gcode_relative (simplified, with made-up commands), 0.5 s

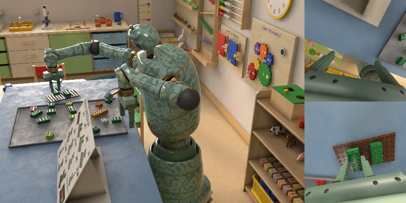R 599 -417 52, -1 1 -100, -99 -17 0, 31. L 393 299 163, 0 0 -100, 0 -100 0, 110. Base. Camera 819 1597 893, -35 -83 -43, -92 39 0

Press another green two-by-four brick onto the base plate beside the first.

T1 G91 G1 X-0.2 Y3.3 Z-17.0 A0.1 B-0.2 C-0.2 S0.0
